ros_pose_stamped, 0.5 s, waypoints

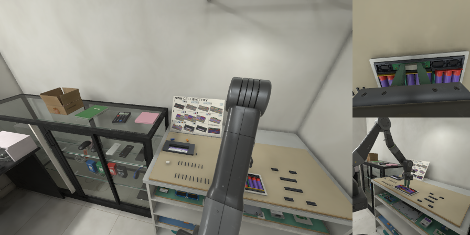R 536 -80 888, 0 0 -100, 17 -98 0, 27. Base. Camera -84 34 1552, 80 33 -50, 38 -93 0
pose: {position: {x: 0.5360, y: -0.0799, z: 0.8875}, orientation: {x: 0.996, y: 0.088, z: -0.001, w: 0.001}}
gripper: {position: 0.0267}
base: {forward: 0.0000, left: 0.0000, turn_left: 0.000}

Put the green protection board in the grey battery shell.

pose: {position: {x: 0.5361, y: -0.0802, z: 0.8853}, orientation: {x: 0.996, y: 0.088, z: -0.001, w: 0.001}}
gripper: {position: 0.0417}
base: {forward: -0.0001, left: 0.0001, turn_left: 0.000}
